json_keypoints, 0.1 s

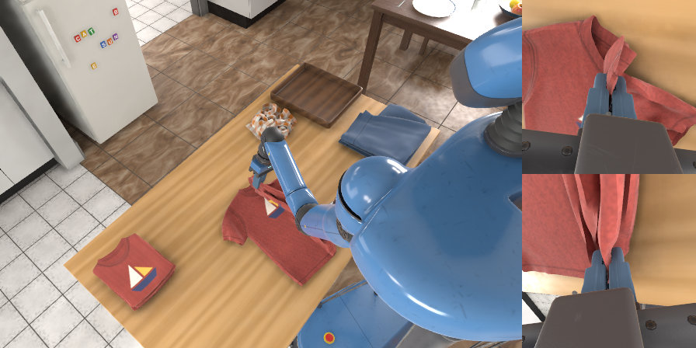R 284 99 37, -12 36 -93, 27 -88 -38, 7. L 579 225 55, -3 30 -95, 28 -91 -29, 7. Base. Camera -169 560 1213, 54 -25 -80, -45 -89 -2
{"right": {"points": [298.1, 55.8, 147.8, 280.0, 110.7, 41.8, 287.5, 86.6, 31.6]}, "left": {"points": [583.0, 189.8, 169.6, 583.0, 212.8, 51.0, 575.2, 237.8, 59.0]}, "base": [0.0, 0.0, 0.000]}

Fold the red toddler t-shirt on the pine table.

{"right": {"points": [299.7, 49.6, 149.8, 278.7, 113.4, 49.3, 286.0, 89.8, 36.6]}, "left": {"points": [576.9, 193.1, 180.0, 576.6, 227.0, 64.1, 569.1, 251.4, 74.5]}, "base": [0.1, -0.1, 0.000]}
